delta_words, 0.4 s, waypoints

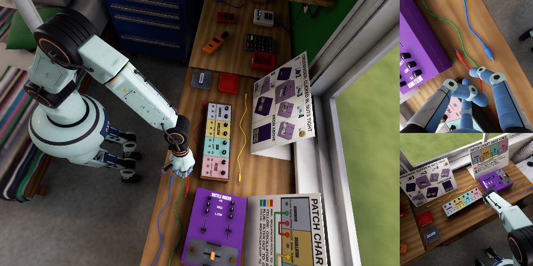R -12 799 186, 8 94 -34, -24 35 91, 23, tips 0 28 103, 13 8 147, -13 8 147. Base. Camera 1759, 6 90 42, 100 -6 0

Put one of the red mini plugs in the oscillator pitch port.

R right 17 down 62 near 41 tipaway 0 close 1t500500499i501500500m499500500
